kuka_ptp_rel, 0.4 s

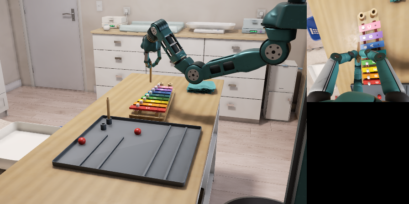R joints 10 61 81 -30 -92 -168, 652 -198 979, 11 -29 -95, -74 61 -27, 6, tips 0 -9 152, 11 6 152, -11 6 152. Torso joints 491. Base. Camera 186 1297 1366, 27 -89 -35, -96 -29 0

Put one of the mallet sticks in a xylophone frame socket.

PTP_REL {A1 7.57, A2 -0.78, A3 -4.05, A4 -1.53, A5 6.09, A6 1.32}
GRIP(0.0)
SET_index({index_x 0.0, index_y 0.0, index_z 0.9})
SET_middle({middle_x 0.0, middle_y 0.0, middle_z 0.9})
